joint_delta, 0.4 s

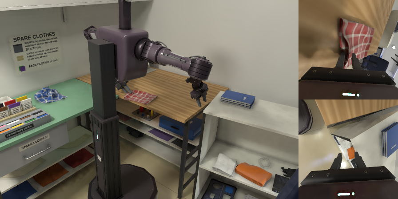R joints 62 88 -83 130 -52 -29 31, 411 -319 971, 42 0 -91, 91 1 42, 40. L joints 64 87 -130 98 1 32 -55, 301 340 826, 29 -67 -68, 27 -62 73, 22. Torso joints 821. Base. Camera -737 -1204 1661, 57 70 -43, 78 -62 2

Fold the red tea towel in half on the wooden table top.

L500498500502500498501490 B500500500
